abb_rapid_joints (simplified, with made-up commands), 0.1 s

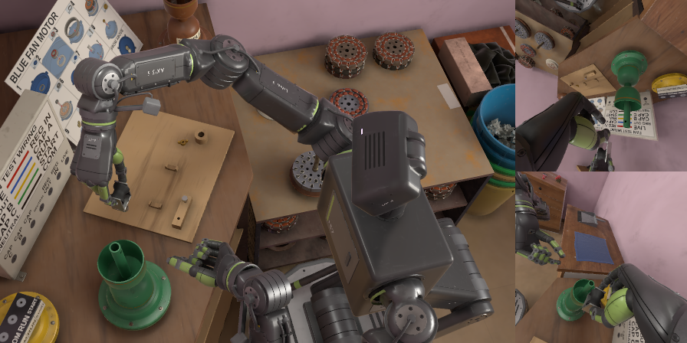R joints 127 28 -98 53 -44 87 157, 528 -135 418, -12 7 -99, 51 86 0, 21, tips 15 22 124, 16 70 126, 6 45 62, -11 42 56, -22 42 51. L joints 80 29 -43 125 73 -84 -107, 445 4 345, 85 -52 -5, 32 43 85, 3, tips 15 -34 124, 16 -60 126, 6 -44 74, -10 -40 66, -21 -39 60. Torso joints 321. Base. Camera 431 459 1433, -15 -48 -86, -97 25 3
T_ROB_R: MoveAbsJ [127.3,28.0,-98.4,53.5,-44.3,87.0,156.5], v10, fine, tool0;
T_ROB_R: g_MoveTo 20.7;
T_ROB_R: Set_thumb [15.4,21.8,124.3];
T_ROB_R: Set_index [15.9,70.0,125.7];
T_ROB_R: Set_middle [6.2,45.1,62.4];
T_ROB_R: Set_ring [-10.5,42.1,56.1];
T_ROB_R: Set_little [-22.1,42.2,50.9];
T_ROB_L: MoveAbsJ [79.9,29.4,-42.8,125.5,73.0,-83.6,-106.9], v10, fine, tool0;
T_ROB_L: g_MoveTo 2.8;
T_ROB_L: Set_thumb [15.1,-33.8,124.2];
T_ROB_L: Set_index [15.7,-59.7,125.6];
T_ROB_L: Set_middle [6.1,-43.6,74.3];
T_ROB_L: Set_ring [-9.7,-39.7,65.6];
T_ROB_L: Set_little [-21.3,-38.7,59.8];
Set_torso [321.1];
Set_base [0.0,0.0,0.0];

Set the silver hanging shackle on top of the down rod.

T_ROB_R: MoveAbsJ [125.3,20.8,-98.2,46.0,-44.7,86.1,155.7], v300, fine, tool0;
T_ROB_R: g_MoveTo 5.2;
T_ROB_R: Set_thumb [16.2,33.4,122.2];
T_ROB_R: Set_index [17.1,58.5,123.3];
T_ROB_R: Set_middle [6.2,44.3,63.0];
T_ROB_R: Set_ring [-10.7,42.3,55.9];
T_ROB_R: Set_little [-21.4,41.4,51.6];
T_ROB_L: MoveAbsJ [79.9,29.4,-42.8,125.5,73.1,-83.6,-106.9], v10, fine, tool0;
T_ROB_L: g_MoveTo 3.0;
T_ROB_L: Set_thumb [15.0,-33.9,124.1];
T_ROB_L: Set_index [15.2,-59.9,125.8];
T_ROB_L: Set_middle [5.8,-43.9,74.0];
T_ROB_L: Set_little [-20.9,-38.8,59.2];
Set_base [0.0,-0.1,0.0];
